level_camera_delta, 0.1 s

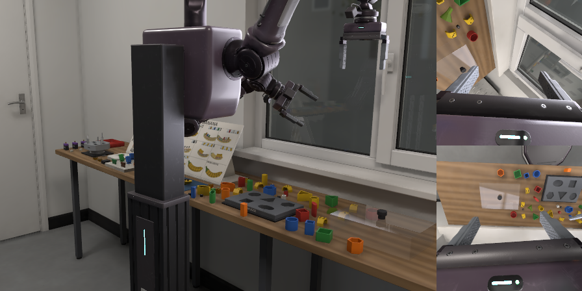R 426 6 1300, 0 100 0, -76 0 65, 110. L 334 175 1601, 85 52 -6, 49 -75 45, 110. Base. Camera 556, 0 19 98, 100 -1 0

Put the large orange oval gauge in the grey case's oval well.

R500500500500500500500 L473512559463453504500 B500500500
